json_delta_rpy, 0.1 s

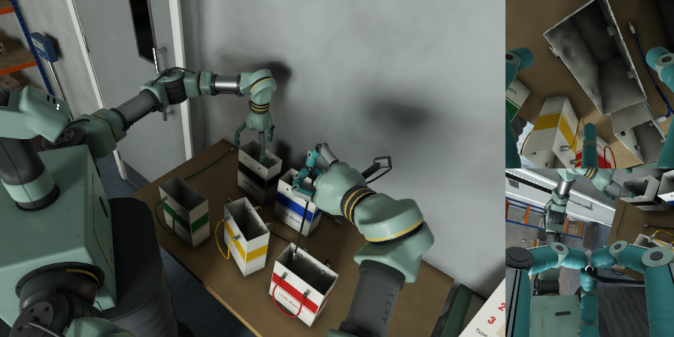R 516 -86 1373, -1 94 -34, -8 -34 -94, 6, tips 0 -12 133, 10 4 133, -9 4 133. L 584 328 1092, -1 0 -100, 91 40 -1, 121, tips 0 69 147, 59 -34 146, -59 -34 147. Base. Camera 224 -480 1801, 29 67 -68, 94 -35 6

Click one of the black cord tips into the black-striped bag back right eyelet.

{"right": {"grip": 0.06}, "left": {"position": {"x": 0.4, "y": -0.7, "z": -2.2}, "grip": 0.86}}
